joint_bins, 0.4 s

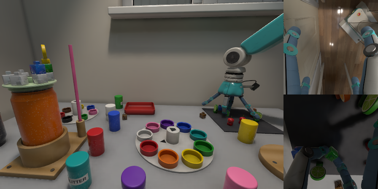R joints 63 111 -100 97 109 -51 -99, 277 -646 19, 0 0 -100, 0 100 0, 14, tips 0 -13 123, 94 0 111, 0 14 123, -93 0 111. L joints 96 71 -52 107 -64 113 -25, 389 266 340, 0 0 -100, 0 -100 0, 126, tips 0 73 123, 73 0 123, 0 -73 123, -73 0 123. Torso joints 394. Base. Head -42 16. Camera 147 -62 233, 71 -64 -28, -67 -74 0

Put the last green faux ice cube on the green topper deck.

129 130 129 129 128 126 128 0 128 136 122 122 128 134 128 118 119 134 128 134 128 128 128 128 128 128 128 255 128 128 128 128 128 128 128 128 128 128 128 128 128 128 128 128 128 128
